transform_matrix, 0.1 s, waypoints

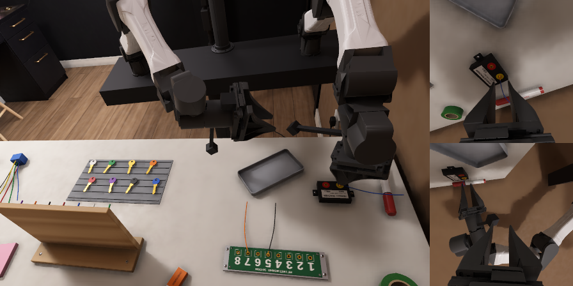R 479 127 148, -13 98 -17, -96 -9 26, 30. L 558 277 43, 12 24 -96, -86 50 1, 25. Camera 933 93 561, -69 -14 -71, -5 99 -16
right matrix: -0.239 -0.962 -0.134 0.479 -0.200 -0.087 0.976 0.127 -0.950 0.260 -0.172 0.148; gripper: 0.030
left matrix: -0.489 -0.864 0.123 0.558 -0.830 0.504 0.239 0.277 -0.268 0.015 -0.963 0.043; gripper: 0.025

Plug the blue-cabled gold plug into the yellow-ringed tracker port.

right matrix: -0.236 -0.962 -0.135 0.478 -0.207 -0.086 0.975 0.127 -0.949 0.258 -0.179 0.148
left matrix: -0.491 -0.862 0.127 0.549 -0.829 0.507 0.236 0.278 -0.268 0.011 -0.963 0.081
